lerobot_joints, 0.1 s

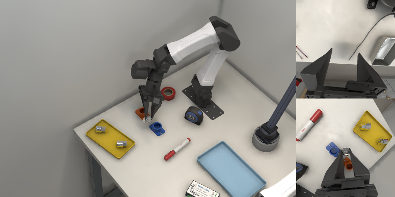R joints -23 -17 133 46 72 98, 336 -317 90, 37 17 -91, 83 -50 24, 21. L joints 2 25 73 82 92 -3, 398 299 125, 0 4 -100, 9 100 4, 75. Camera 1090 588 1591, -41 -50 -76, -79 61 3
{"right_j1.pos": -23.4, "right_j2.pos": -16.6, "right_j3.pos": 133.4, "right_j4.pos": 46.5, "right_j5.pos": 72.0, "right_j6.pos": 97.8, "right_grip.pos": 28, "left_j1.pos": 1.7, "left_j2.pos": 24.8, "left_j3.pos": 73.4, "left_j4.pos": 81.7, "left_j5.pos": 92.3, "left_j6.pos": -3.3, "left_grip.pos": 100}

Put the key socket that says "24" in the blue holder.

{"right_j1.pos": -27.3, "right_j2.pos": -19.9, "right_j3.pos": 138.3, "right_j4.pos": 46.5, "right_j5.pos": 66.3, "right_j6.pos": 100.3, "right_grip.pos": 14, "left_j1.pos": 1.7, "left_j2.pos": 24.8, "left_j3.pos": 73.4, "left_j4.pos": 81.7, "left_j5.pos": 92.3, "left_j6.pos": -3.3, "left_grip.pos": 100}
